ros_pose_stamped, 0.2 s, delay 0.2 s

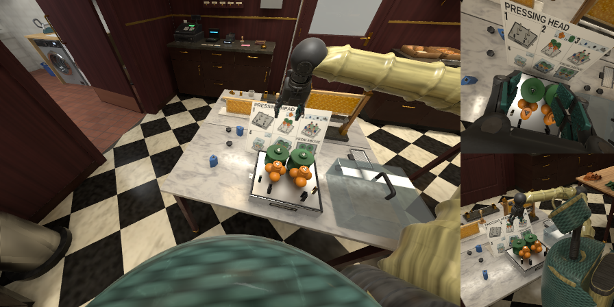R 649 -291 361, 34 -14 -93, -35 -94 1, 67. Base. Camera 128 -9 698, 68 -7 -73, -10 -100 0
pose: {position: {x: 0.6490, y: -0.2911, z: 0.3614}, orientation: {x: 0.967, y: -0.173, z: 0.185, w: 0.040}}
gripper: {position: 0.0675}
base: {forward: 0.0000, left: 0.0000, turn_left: 0.000}

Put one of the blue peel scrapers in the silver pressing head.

pose: {position: {x: 0.7399, y: -0.2480, z: 0.3472}, orientation: {x: 0.981, y: 0.000, z: 0.178, w: 0.077}}
gripper: {position: 0.0768}
base: {forward: -0.0001, left: 0.0000, turn_left: 0.000}
